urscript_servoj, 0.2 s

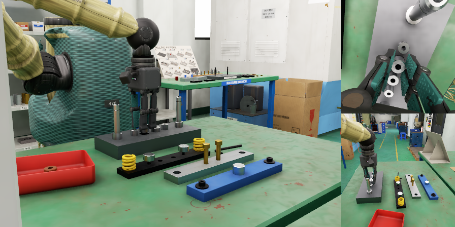R joints 134 36 54 123 -63 -68 -23, 584 -93 920, 0 -1 -100, -100 -6 0, 22. Torso joints 476. Base. Camera 1379 -571 1125, -80 57 -19, 58 81 0
servoj([2.3465, 0.6296, 0.9487, 2.1425, -1.0932, -1.1915, -0.4101])
rq_move(204)
set_torso([0.476])
set_base([0.000, 0.000, 0.0000])

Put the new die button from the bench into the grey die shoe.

servoj([2.3424, 0.6279, 0.9428, 2.1462, -1.1008, -1.1828, -0.4063])
rq_move(255)
set_base([0.000, 0.000, 0.0002])
